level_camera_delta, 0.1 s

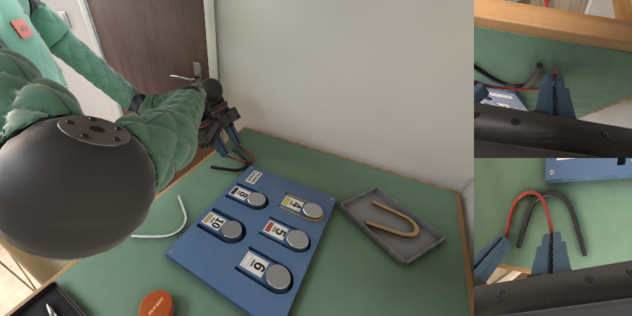R -48 452 649, 42 91 7, -31 21 -93, 3. L -6 474 748, 44 81 -38, 64 2 77, 3. Camera 500, -1 59 81, 100 1 0

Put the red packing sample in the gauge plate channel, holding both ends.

R499485486503504500497 L499469486494498499497
